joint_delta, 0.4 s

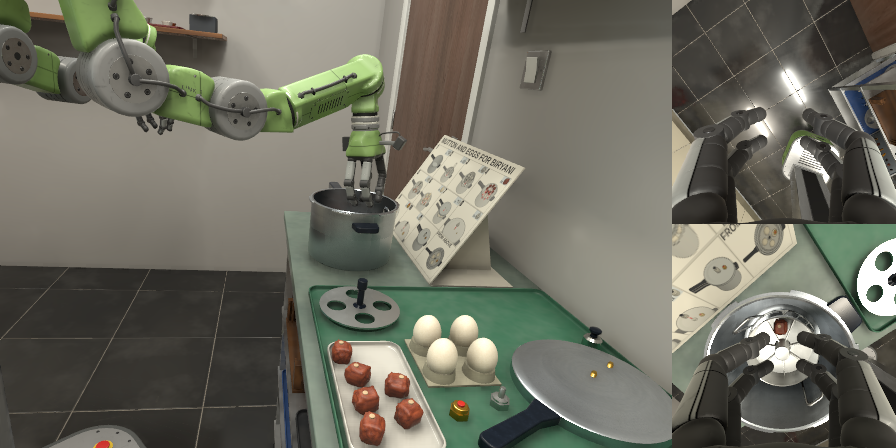R joints 6 12 53 44 123 133 -74, 596 -287 148, 5 -14 -99, -96 -28 -1, 29, tips 18 -23 147, 18 23 147, -18 22 147, -18 -21 146. L joints 33 -18 81 55 133 135 -153, 465 436 193, 19 7 -98, 33 -94 0, 40, tips 18 28 147, 18 -28 146, -18 -28 146, -18 28 146. Torso joints 788. Base. Camera -147 -869 409, 70 63 -33, 69 -72 10

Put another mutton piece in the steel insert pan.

R596336647560423612453501t500500500i500500500m500500500r500498501 L500500500500500500500501t500500500i500500500m500500500r500500500 B500500500
